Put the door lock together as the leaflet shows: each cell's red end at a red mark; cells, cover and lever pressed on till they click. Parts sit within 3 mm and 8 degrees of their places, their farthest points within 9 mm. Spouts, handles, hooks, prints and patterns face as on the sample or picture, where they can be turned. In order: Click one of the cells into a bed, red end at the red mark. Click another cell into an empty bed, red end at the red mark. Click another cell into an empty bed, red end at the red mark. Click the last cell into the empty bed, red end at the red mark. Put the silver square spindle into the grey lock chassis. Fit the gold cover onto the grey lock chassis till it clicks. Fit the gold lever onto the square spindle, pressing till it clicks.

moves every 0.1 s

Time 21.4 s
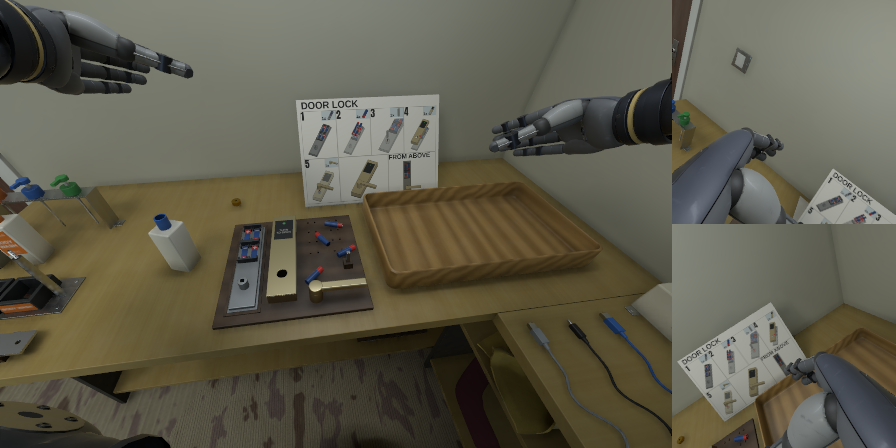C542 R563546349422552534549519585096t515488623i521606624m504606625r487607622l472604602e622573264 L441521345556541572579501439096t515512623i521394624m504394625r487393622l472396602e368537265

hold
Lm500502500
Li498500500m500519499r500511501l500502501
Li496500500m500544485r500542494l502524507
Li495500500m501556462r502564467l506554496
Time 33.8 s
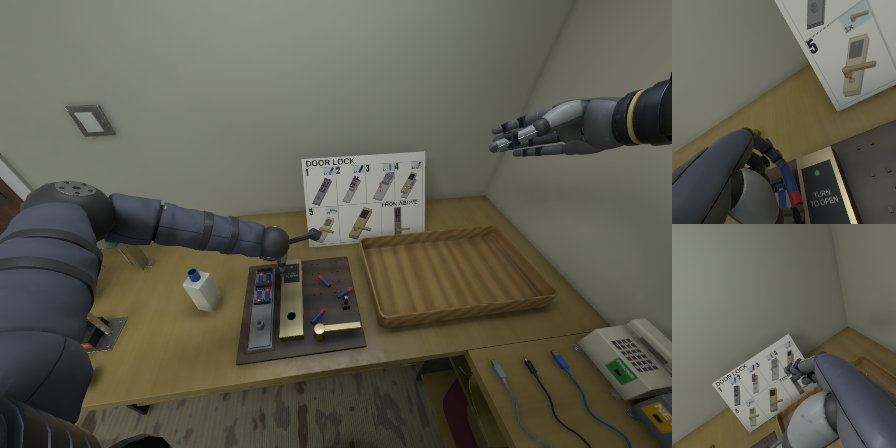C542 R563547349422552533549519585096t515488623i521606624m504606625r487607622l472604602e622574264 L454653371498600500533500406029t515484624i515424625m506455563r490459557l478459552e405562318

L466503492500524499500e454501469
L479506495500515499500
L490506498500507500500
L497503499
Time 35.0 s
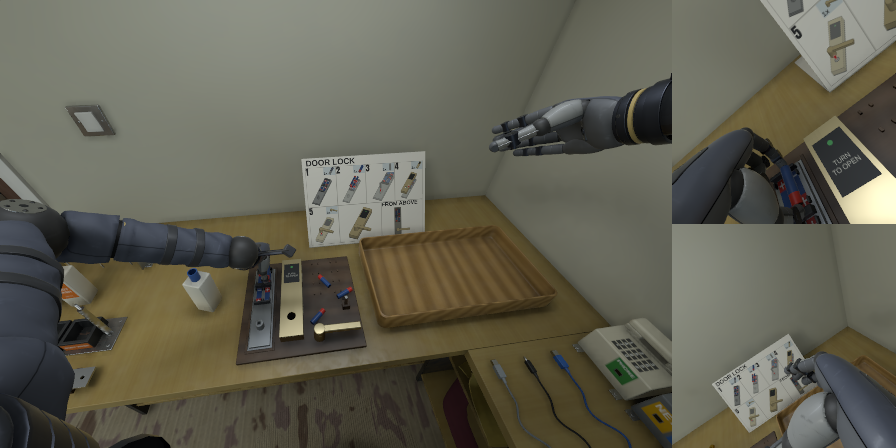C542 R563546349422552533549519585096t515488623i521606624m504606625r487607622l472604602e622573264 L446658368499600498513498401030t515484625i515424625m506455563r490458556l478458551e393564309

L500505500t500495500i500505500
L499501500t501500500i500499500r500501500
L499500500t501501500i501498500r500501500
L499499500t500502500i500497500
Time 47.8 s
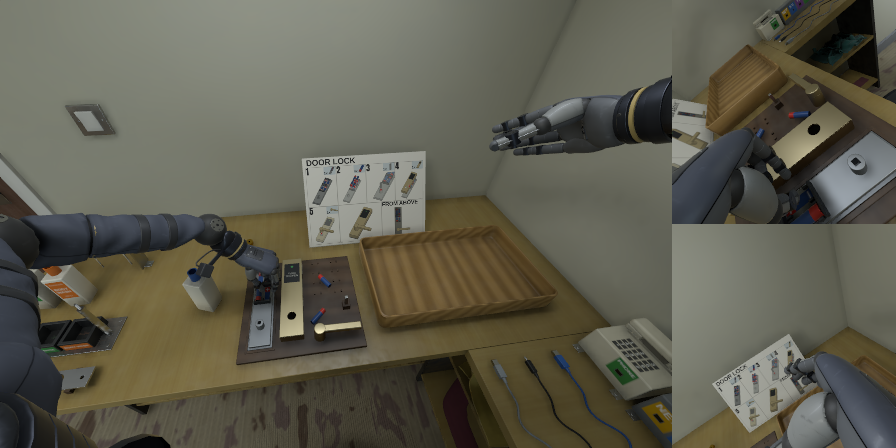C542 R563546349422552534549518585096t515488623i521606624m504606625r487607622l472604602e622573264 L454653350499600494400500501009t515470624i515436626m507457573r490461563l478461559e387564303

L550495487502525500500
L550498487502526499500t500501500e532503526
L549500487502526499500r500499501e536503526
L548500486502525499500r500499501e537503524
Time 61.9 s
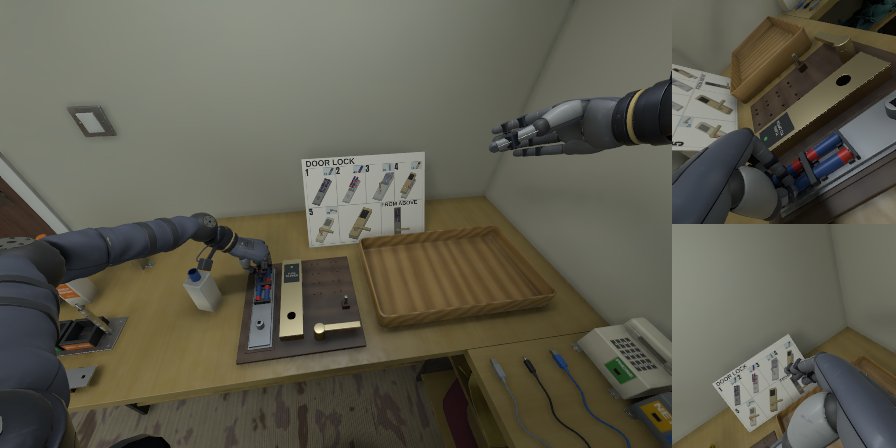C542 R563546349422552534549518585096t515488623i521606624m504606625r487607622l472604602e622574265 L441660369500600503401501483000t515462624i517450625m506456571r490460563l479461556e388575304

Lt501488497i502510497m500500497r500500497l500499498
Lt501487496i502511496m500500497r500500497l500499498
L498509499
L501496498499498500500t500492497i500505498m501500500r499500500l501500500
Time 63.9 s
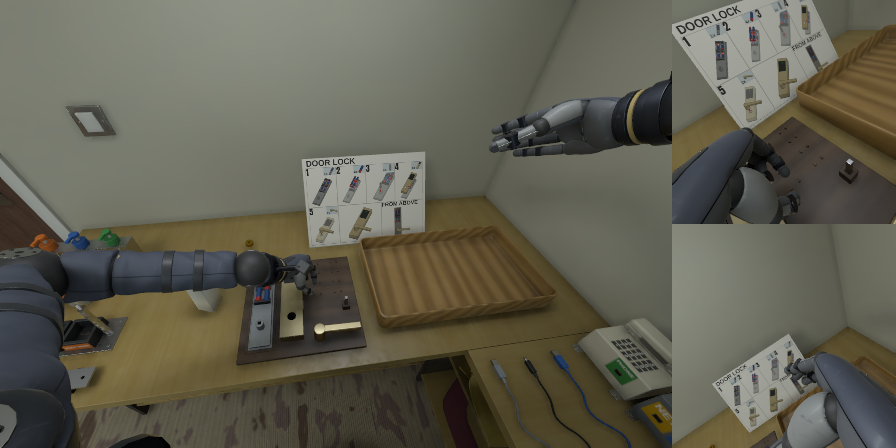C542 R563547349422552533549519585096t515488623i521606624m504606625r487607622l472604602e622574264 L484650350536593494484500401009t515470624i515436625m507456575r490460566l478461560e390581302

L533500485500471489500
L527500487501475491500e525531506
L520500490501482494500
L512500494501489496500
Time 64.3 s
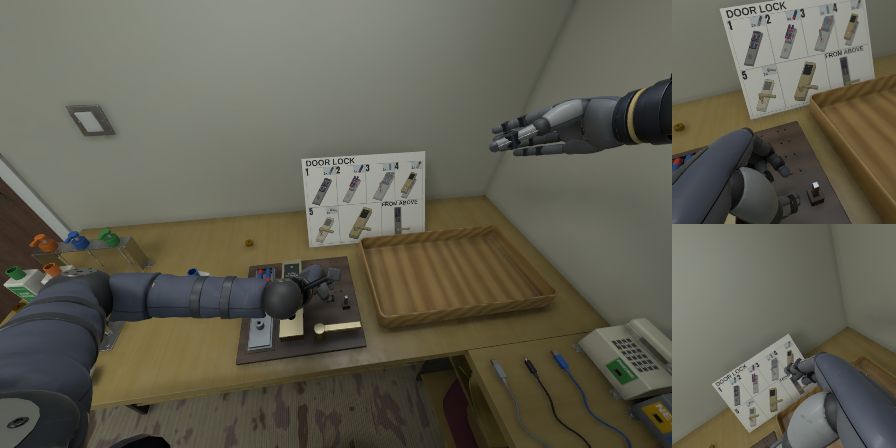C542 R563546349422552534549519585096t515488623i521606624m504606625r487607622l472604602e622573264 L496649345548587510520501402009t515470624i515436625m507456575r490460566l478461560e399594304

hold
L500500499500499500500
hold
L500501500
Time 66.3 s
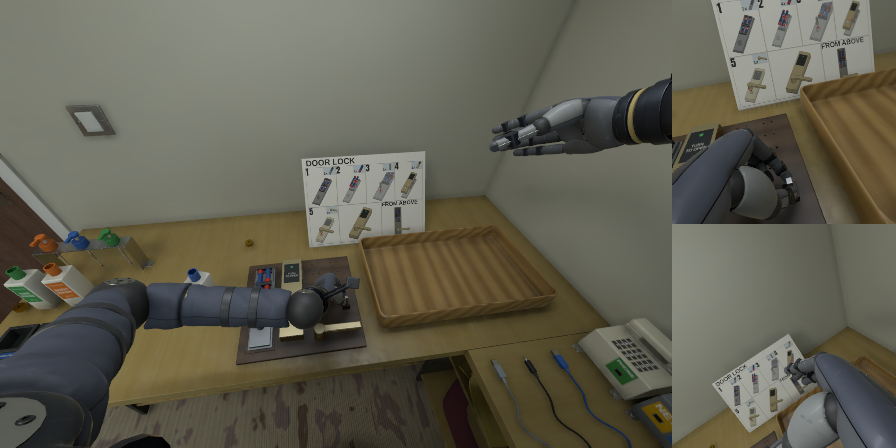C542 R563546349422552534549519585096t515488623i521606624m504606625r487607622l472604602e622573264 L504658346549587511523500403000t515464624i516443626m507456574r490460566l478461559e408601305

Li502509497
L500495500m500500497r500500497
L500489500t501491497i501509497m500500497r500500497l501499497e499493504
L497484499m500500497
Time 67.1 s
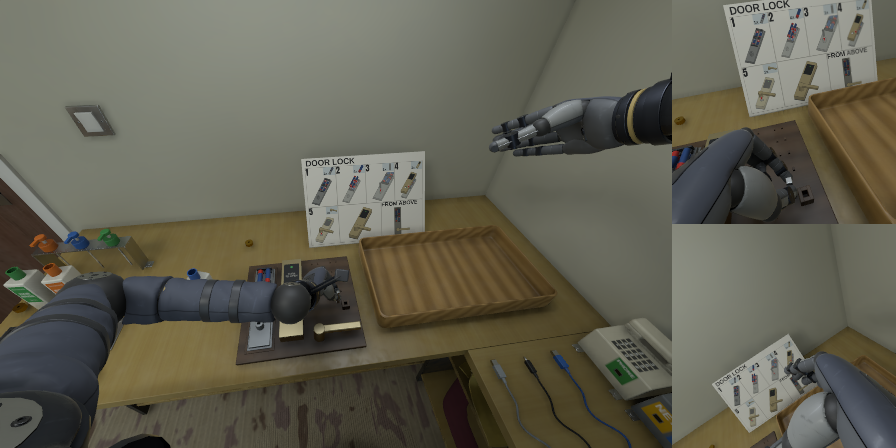C542 R563547349422552533549519585096t515488623i521606624m504606625r487607622l472604602e622573264 L496649344548587511523500403000t515462624i516444625m507456567r491460559l479460553e399595303

L453496486e459476477
L452497486m500500497l500499499
L452498486
L452499486499500500500
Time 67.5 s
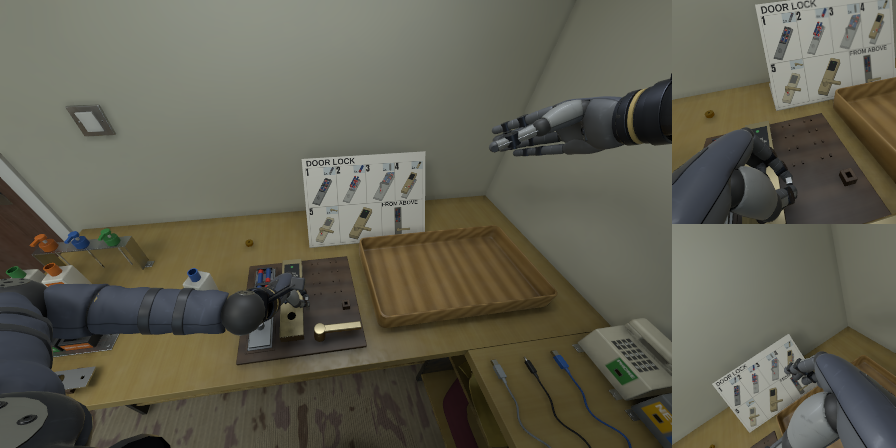C542 R563546349422552533549519585096t515488623i521606624m504606625r487607622l472604602e622573264 L476648338548587511523500403000t515462624i516444625m507456564r490459557l479459552e383585292

L452499486m500499499r500498499l500499499
L453499487
L454500487
L462500489
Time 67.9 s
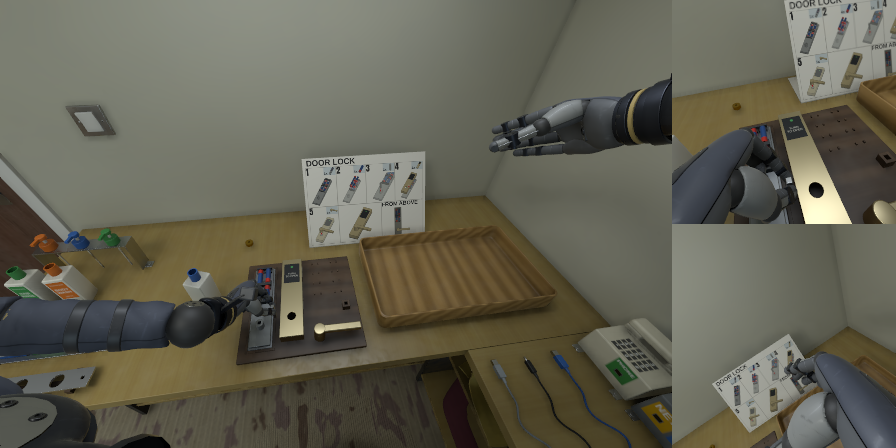C542 R563546349422552533549519585096t515488623i521606624m504606625r487607622l472604602e622573264 L456647332549587511523499403000t515462624i516444625m507455563r490458556l478458551e371571277

L473500492
L485500496
L494500499
L499500500
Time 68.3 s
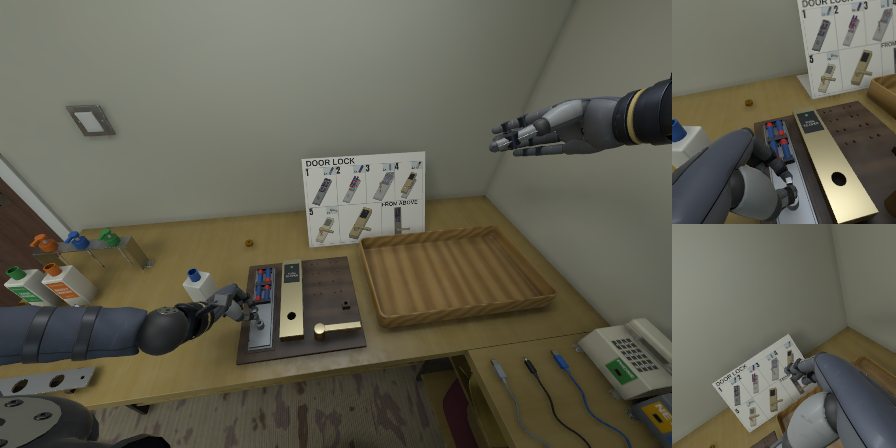C542 R563546349422552534549519585096t515488623i521606624m504606625r487607622l472604602e622573264 L448647329549587511523499403000t515462624i516444625m507455563r490458556l478458551e368564272

hold
hold
L500501499501499501500
L500502498502498501500
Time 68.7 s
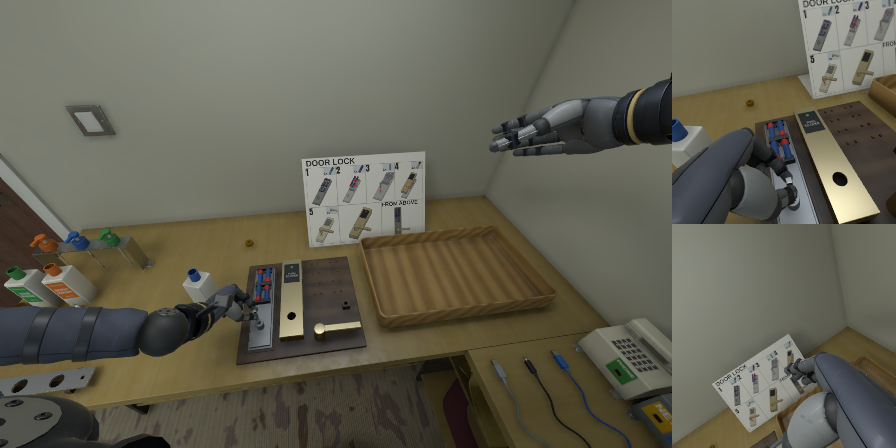C542 R563546349422552534549519585096t515488623i521606624m504606625r487607622l472604602e622573264 L448648329548587512524500403000t515462624i516444625m507455563r490458556l478458551e368565272

L501504498502498500500
L501505499
L500506500
L500506500
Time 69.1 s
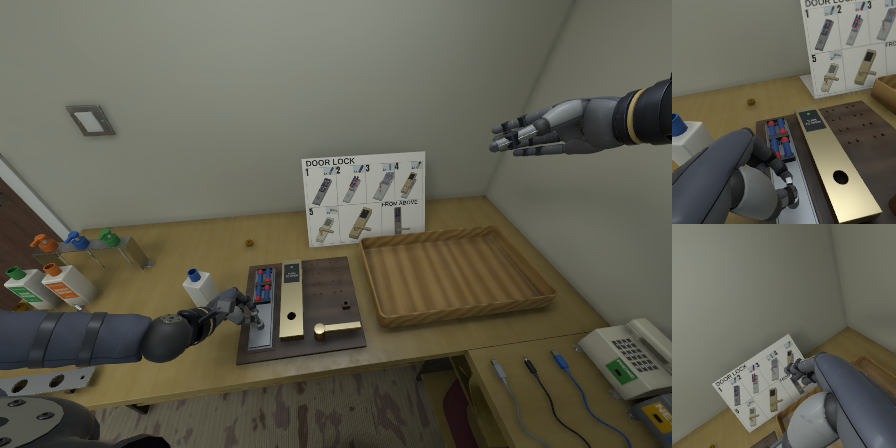C542 R563546349422552534549519585096t515488623i521606624m504606625r487607622l472604602e622573264 L448650329548587514526501403000t515462624i516444625m507455563r490458556l478458551e368566273

L500506500
L500505500
L500505500
L500506500
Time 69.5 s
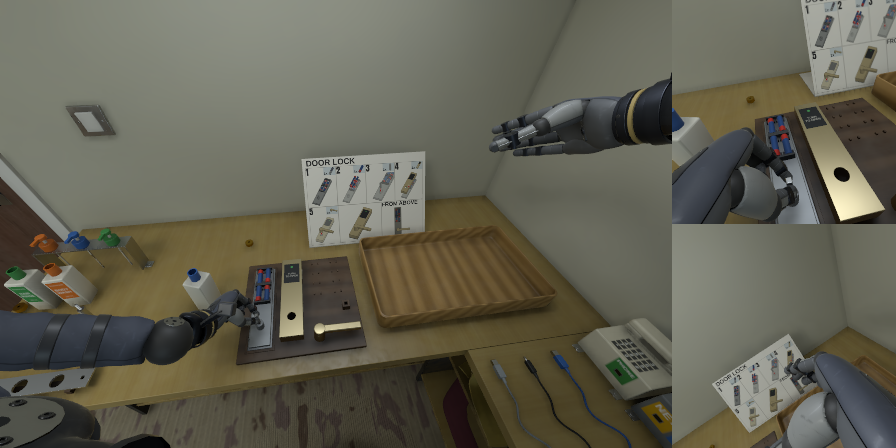C542 R563546349422552534549519585096t515488623i521606624m504606625r487607622l472604602e622573264 L448652329548587514526501403000t515462624i516444625m507455563r490458556l478458551e369568274

L500506500
L500506500
L500504499
hold
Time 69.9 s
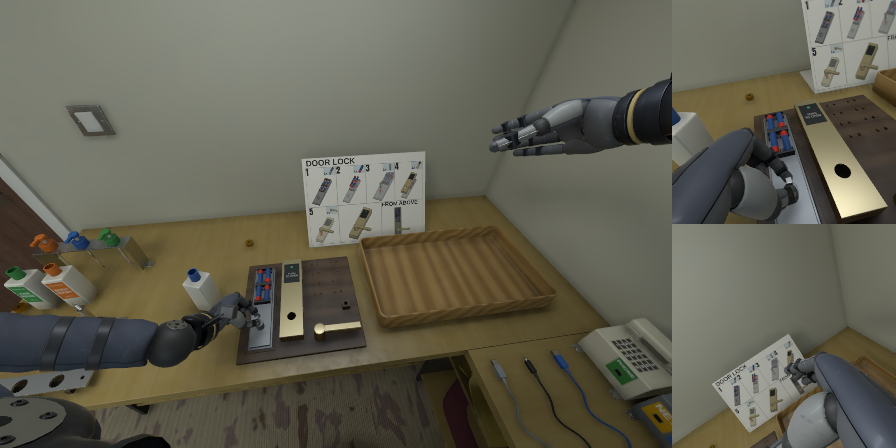C542 R563546349422552533549519585096t515488623i521606624m504606625r487607622l472604602e622573264 L448655329548587514526501403000t515462624i516444625m507455563r490458556l478458551e369569275

L500500500
hold
hold
Lt501496499i501504499
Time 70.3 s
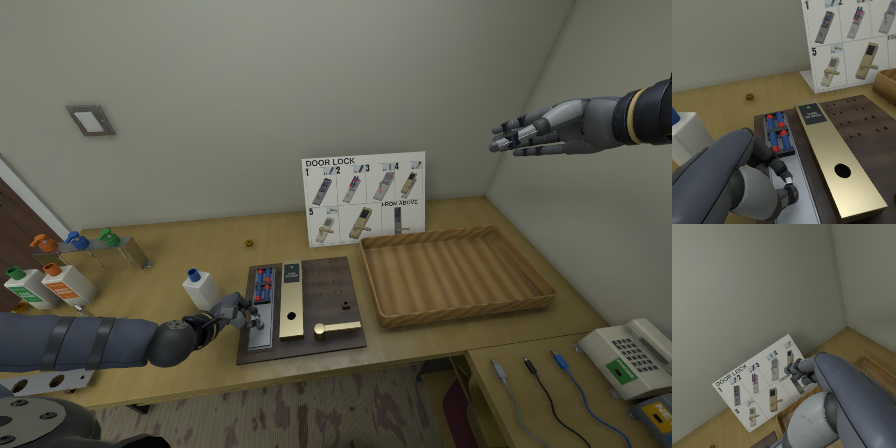C542 R563546349422552534549519585096t515488623i521606624m504606625r487607622l472604602e622573264 L448655329548587514526501403000t515462624i516444625m507455563r490458556l478458551e369569275

L499499500t500501500i500499500
L499498500t500502500i500498500
L499497500t500501500i500499500
L499492500500501500500
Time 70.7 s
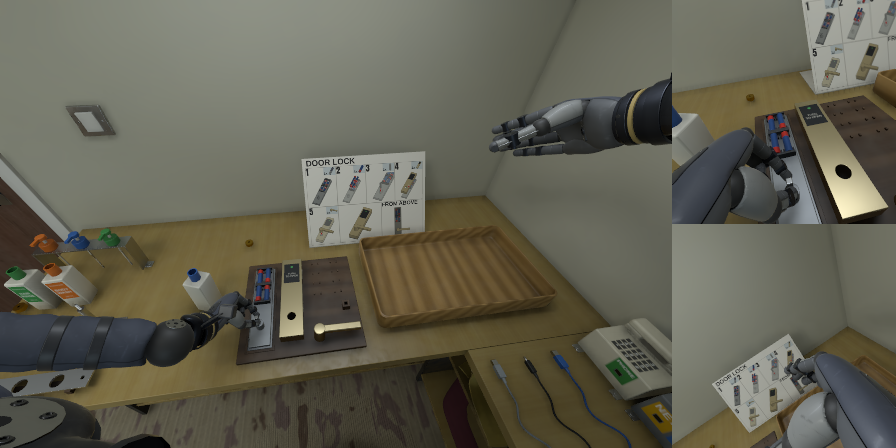C542 R563546349422552534549519585096t515488623i521606624m504606625r487607622l472604602e622573264 L448654329548587514525501403001t515464624i516442626m507455563r490458556l478458551e369569274

L500485501500503501500t500502500i499498500
L504484504499508504500t500511500i499489500m500502503r500500503l500501503
L507489507499515508500t500520500i499481500m500502505r500501504
L511493510499522511500t500526500i499474500m500501508r500503504l501502506
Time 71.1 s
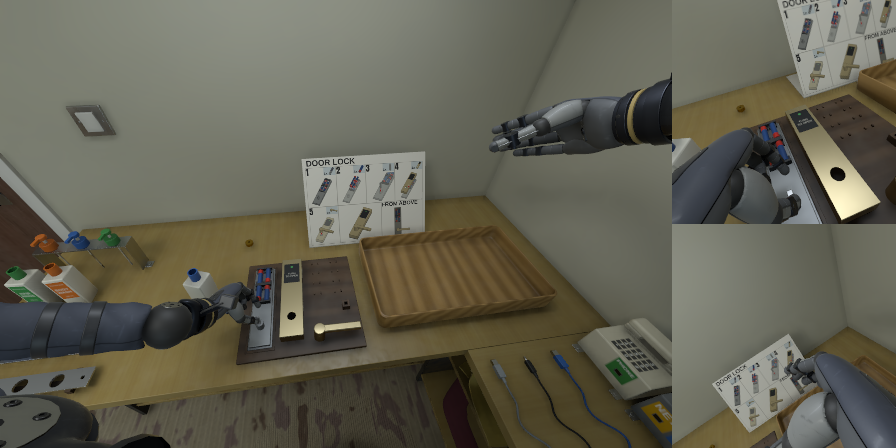C542 R563546349422552534549518585096t515488623i521606624m504606625r487607622l472604602e622573264 L450648331542591505509502400020t515478624i515429626m507457567r490458559l478459554e368566274

L513495513500527514500t500523500i499478500r500502505
L514496513501529515500m499499506r500501505l500500503
L514497512503529515500r500500504l500500502
L513498511505528514500l500500502e510505519
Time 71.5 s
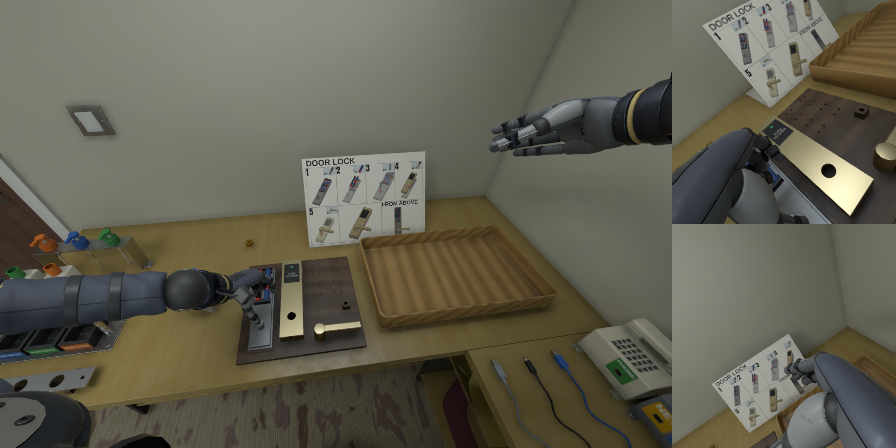C542 R563546349422552534549519585096t515488623i521606624m504606625r487607622l472604602e622573264 L455647336521598494468502405047t515496624i515411626m506456574r490460565l478460558e371568279

L513499511506528514500m500500501r500500502l501501502
L513500511507529513500
L513501510508529512500
L513501510510529511500
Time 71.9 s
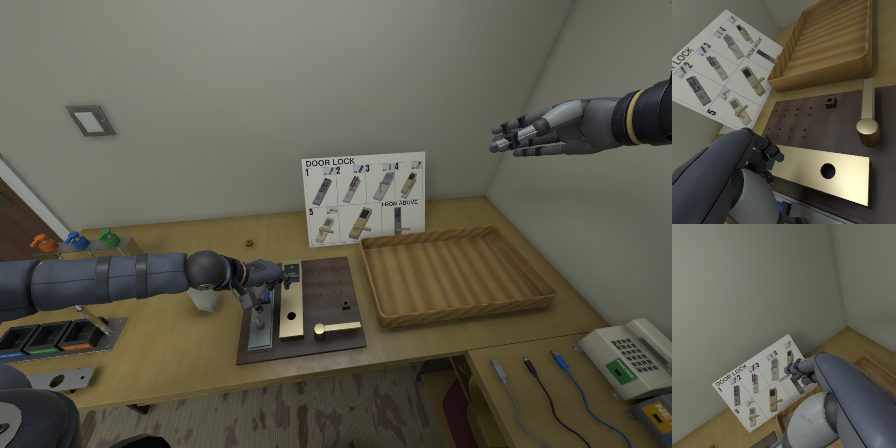C542 R563547349422552534549519585096t515488623i521606624m504606625r487607622l472604602e622574264 L459647341501600500432501427048t515497624i515411626m506456574r490460566l479461560e375570287

L513501509511528510500
L512502509512528509500
L511503509513529508500
L511505509513528506500
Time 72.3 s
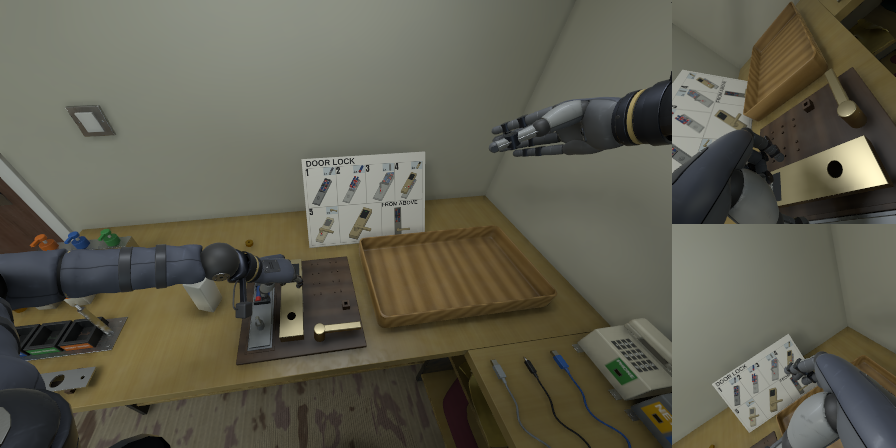C542 R563547349422552534549519585096t515488623i521606624m504606625r487607622l472604602e622574264 L464648346493598520408501461048t515497624i515411626m506456574r490460566l479461560e379572293

L510508508513525505500
L507510506510520503500
L504513504507513502500
L502511502504507501500
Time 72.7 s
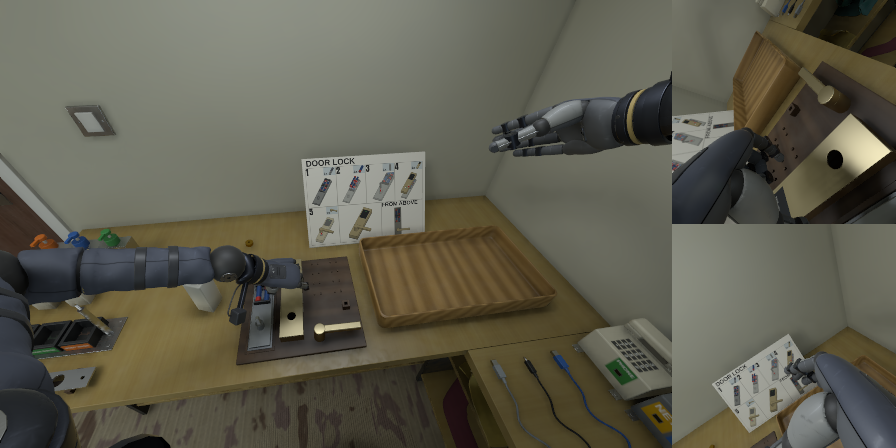C542 R563547349422552534549519585096t515488623i521606624m504606625r487607622l472604602e622574264 L467653349495594534401500486048t515497624i515411626m506456574r490460566l479461560e382573296

hold
hold
L500501500
L500507503e503500504
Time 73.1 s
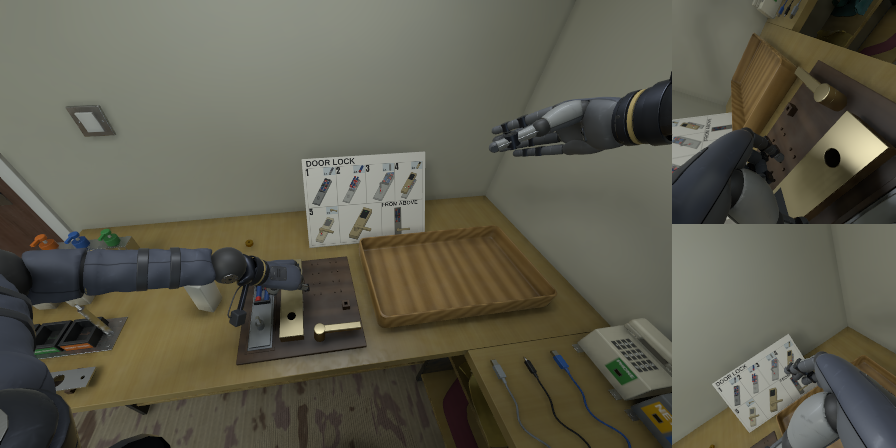C542 R563547349422552534549519585096t515488623i521606624m504606625r487607622l472604602e622574264 L467654349495594535401500487048t515497624i515411626m506456574r490460566l479461560e383574297

L499513507499500500500
L499515508
L500516505
L500514501
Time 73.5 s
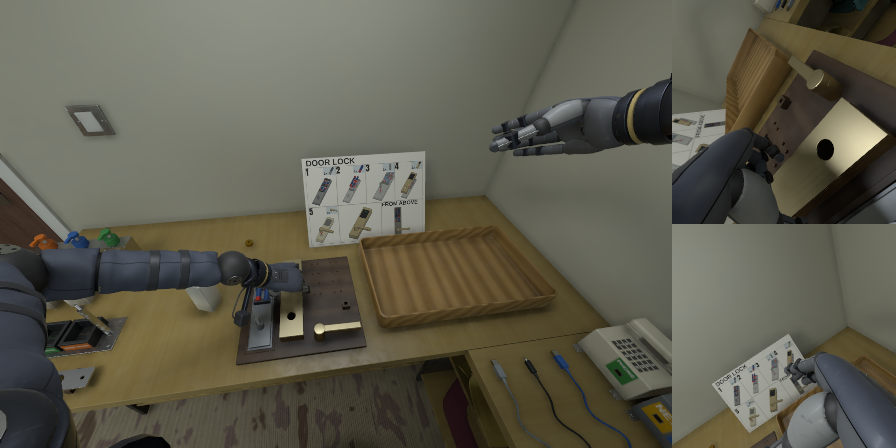C542 R563546349422552533549519585096t515488623i521606624m504606625r487607622l472604602e622573264 L467661351496594534401500487048t515497624i515411626m506456574r490460566l479461560e385575299

L500509500t500495500i500502500
L499505500i500503500
L500502500t500495500
L500501500t500495500i501503500
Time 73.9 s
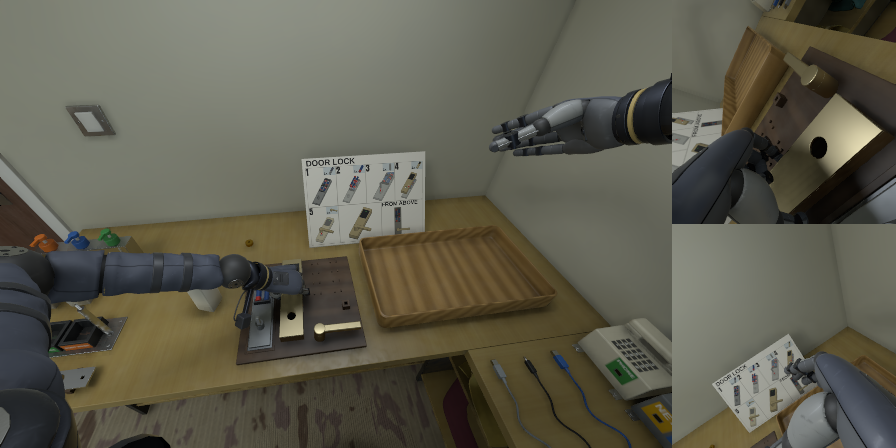C542 R563546349422552534549519585096t515488623i521606624m504606625r487607622l472604602e622573264 L467663352495594534401500487042t515492624i515413626m506456574r490460566l479461560e386576300

Lt500496500i501503500
Lt500496500i500503500
Lt500496500i500503500
Lt500501500i500504500
Lt500501500i500500499
Lt501482498i501518498m500500498r500499498l500500499
Lt503463492i504535492m500500497r500500497l500500497
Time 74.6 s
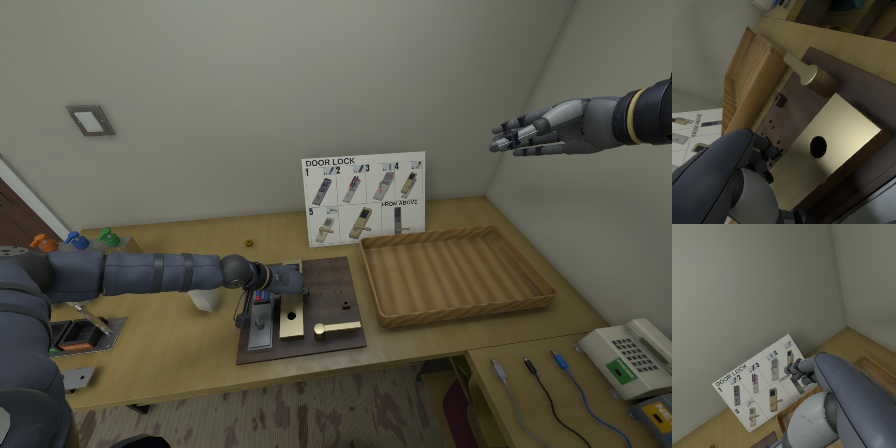C542 R563546349422552533549519585096t515488623i521606624m504606625r487607622l472604602e622573264 L467663352495594534401500487035t515487624i515419625m506456573r490460565l479461559e386576300

Lt505451483i506546484m500500497
Lm500500497r500500497
L500498500t505450481i506548481m500500497r500500497l501499497
L500489500t504452482m500500497
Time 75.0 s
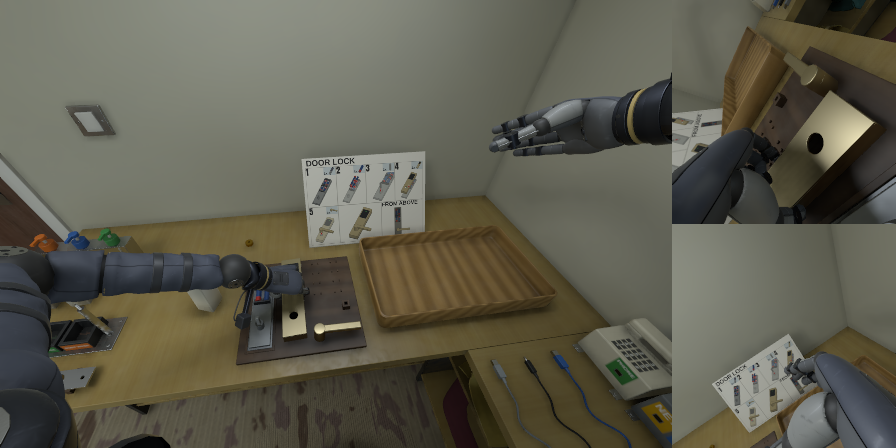C542 R563546349422552533549519585096t515488623i521606624m504606625r487607622l472604602e622573264 L467662352495594534401500487032t516484624i513417625m506456569r490460561l479460555e386576300

L499478499m500500497r500500497
L495466498t503455483i508552481m500500497r500500497l500500498
L490459497
L479465494500499500500m500500497r500499497l500500498
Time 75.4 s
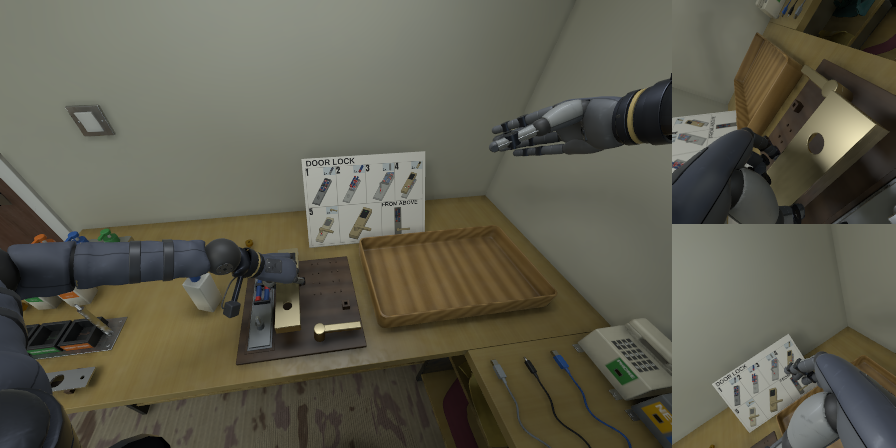C542 R563546349422552533549519585096t515488623i521606624m504606625r487607622l472604602e622573264 L464648351496594534401500487032t516483624i515416625m506456566r490460559l479460553e381570296

L468477491
L461490489499499500500
L461500490m500499498r499499499l500499499
L471511493500499500500
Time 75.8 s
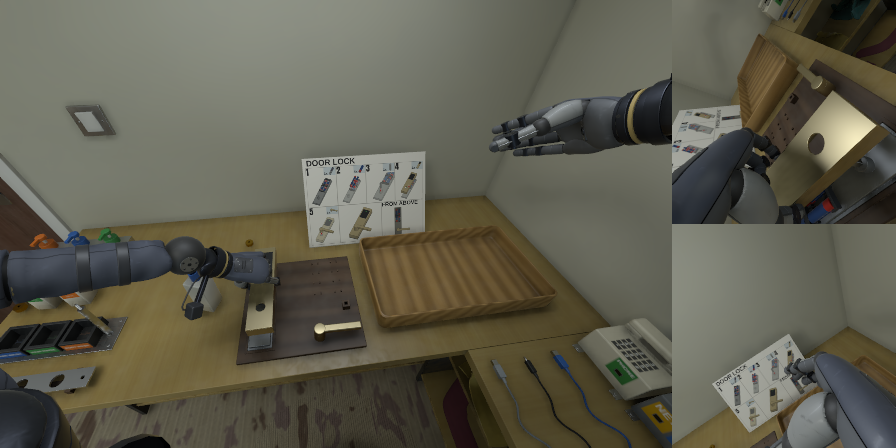C542 R563546349422552533549519585096t515488623i521606624m504606625r487607622l472604602e623573264 L448645346495594533401500485032t515483624i515416625m506456563r490459557l479459552e373565284

L485518497
L495520498t503456483r500498499l500499499
L499517499
L500510500
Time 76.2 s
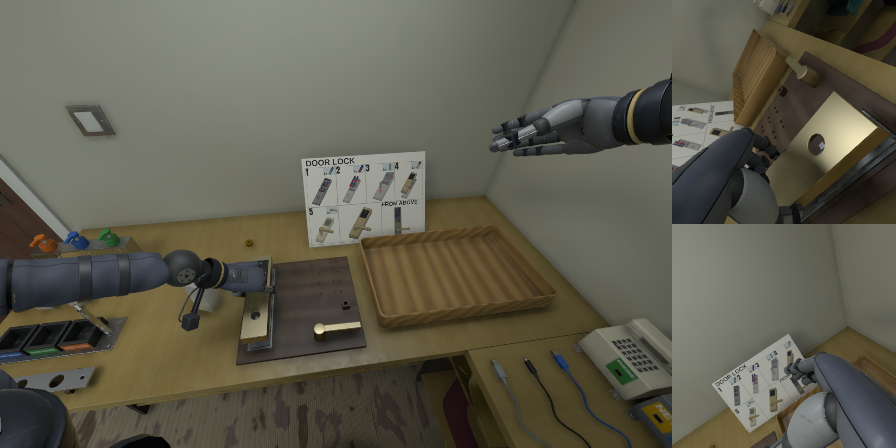C542 R563547349422552533549519585096t515488623i521606624m504606625r487607622l472604602e622573263 L446653345495594533401500485032t514483624i515416625m506455563r490457556l478458551e372566283

hold
hold
hold
L501506500
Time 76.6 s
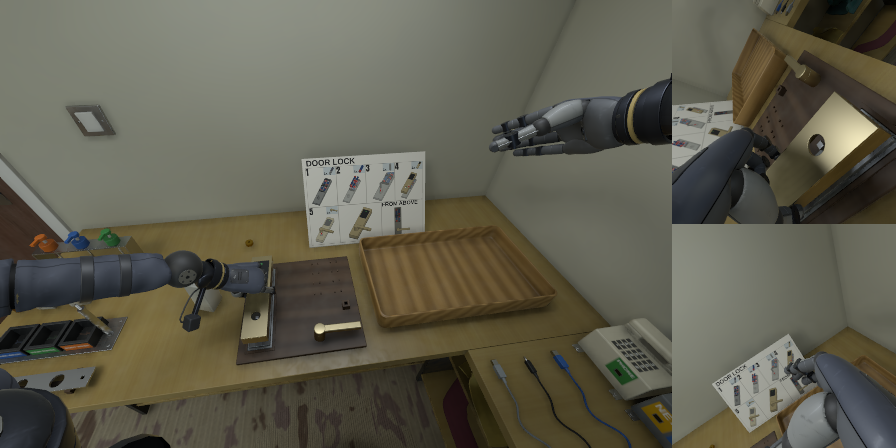C542 R563546349422552534549519585096t515488623i521606624m504606625r487607622l472604602e622573264 L446653346495594534401500485032t514483624i515416625m506455563r490457556l478458551e373566284

L501513500499499501500
L501515499
L500513499500500500500
L500510500
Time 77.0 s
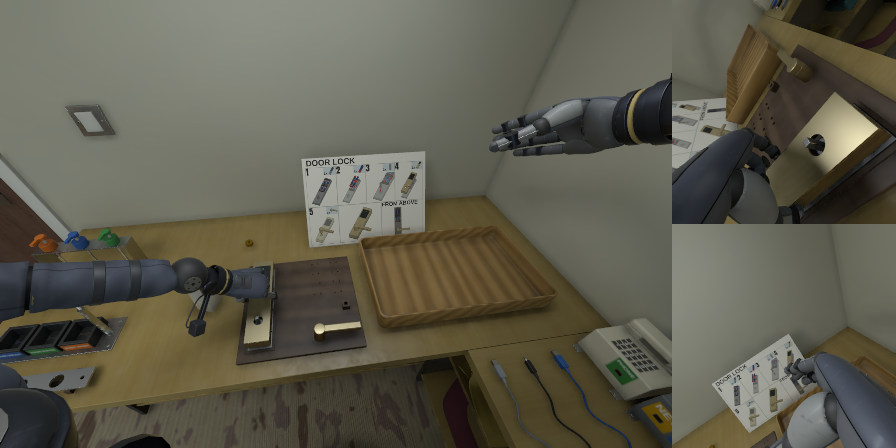C542 R563546349422552533549519585096t515488623i521606624m504606625r487607622l472604602e622573264 L446659346494594533401499484032t514483624i515416625m506455563r490457556l478458551e374568286

L500508499e503500505
L500507499
L500506500
L500507500
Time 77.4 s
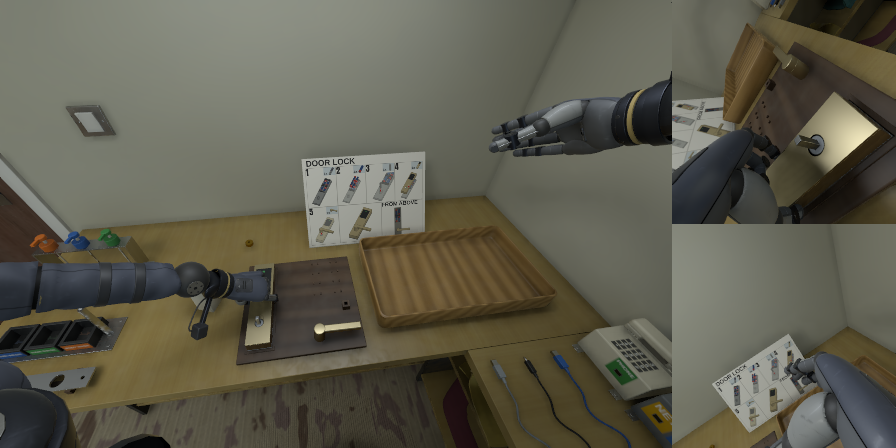C542 R563547349422552534549519585096t515488623i521606624m504606625r487607622l472604602e622574264 L446662346494594533401500484032t514483624i515416624m506455563r490457556l478458551e375569288

L500509499
L500511499
L499513500
L499514500t507454482i507550483
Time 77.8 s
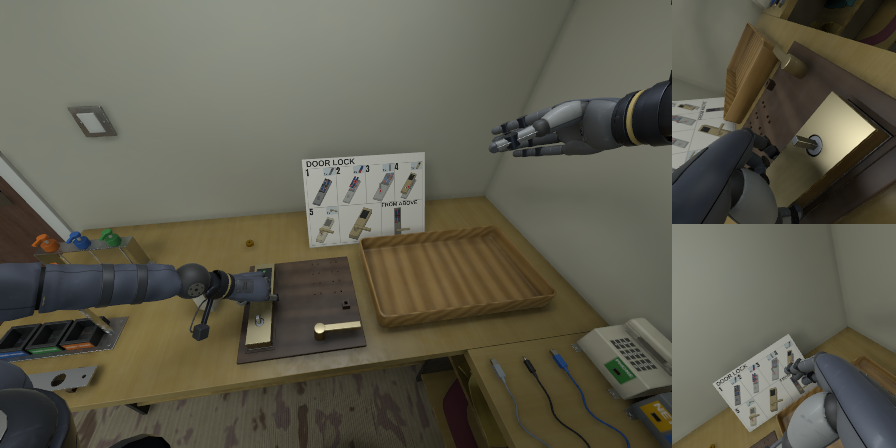C542 R563546349422552534549518585096t515488623i521606624m504606625r487607622l472604602e622574265 L446663347495594534401500484032t512483624i514416624m506455563r490457556l478458551e376570289

hold
hold
L500507500499500500500t505464489i505540491
L500503499500500500500t501487498i501514499
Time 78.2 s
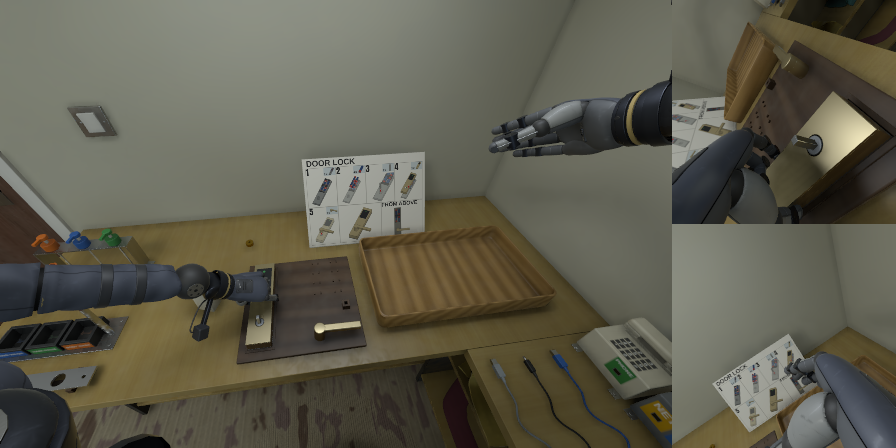C542 R563547349422552534549518585096t515488623i521606624m504606625r487607622l472604602e622574264 L446662347495594534401500483032t513483624i515416624m506455563r490457556l478458551e375570288

L501502499t500501500i499500500
Lt499502500i499498500
L500501500t500503500i500497500
L500500500t500503500i500496500
